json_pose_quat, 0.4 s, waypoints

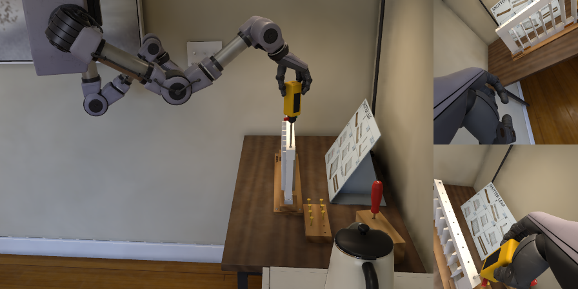R 694 -219 424, -1 1 -100, 96 27 -1, 35, tips 13 21 124, 23 70 125, 5 73 125, -13 75 121, -32 67 109. L 371 285 307, -12 5 -99, -99 0 12, 9, tips 15 -29 108, 22 -63 109, 5 -43 74, -11 -40 66, -27 -37 60. Base. Camera 198 -1651 853, 16 91 -37, 98 -19 -3
{"right": {"position": [0.694, -0.219, 0.424], "rotation": [0.008, -0.605, -0.797, -0.003], "gripper": 0.035, "thumb": [0.013, 0.021, 0.124], "index": [0.023, 0.070, 0.125], "middle": [0.005, 0.073, 0.125], "ring": [-0.013, 0.075, 0.121], "little": [-0.032, 0.067, 0.109]}, "left": {"position": [0.371, 0.285, 0.307], "rotation": [0.026, 0.704, -0.707, -0.061], "gripper": 0.009, "thumb": [0.015, -0.029, 0.108], "index": [0.022, -0.063, 0.109], "middle": [0.005, -0.043, 0.074], "ring": [-0.011, -0.040, 0.066], "little": [-0.027, -0.037, 0.060]}, "base": [0.000, 0.000, 0.000]}

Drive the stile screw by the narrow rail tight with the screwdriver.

{"right": {"position": [0.692, -0.219, 0.415], "rotation": [0.011, -0.616, -0.788, -0.002], "gripper": 0.020, "thumb": [0.029, 0.071, 0.099], "index": [0.021, 0.046, 0.116], "middle": [0.004, 0.056, 0.120], "ring": [-0.014, 0.066, 0.119], "little": [-0.033, 0.066, 0.109]}, "left": {"position": [0.370, 0.286, 0.306], "rotation": [0.026, 0.704, -0.707, -0.062], "middle": [0.005, -0.043, 0.073], "ring": [-0.011, -0.040, 0.065], "little": [-0.027, -0.037, 0.059]}}
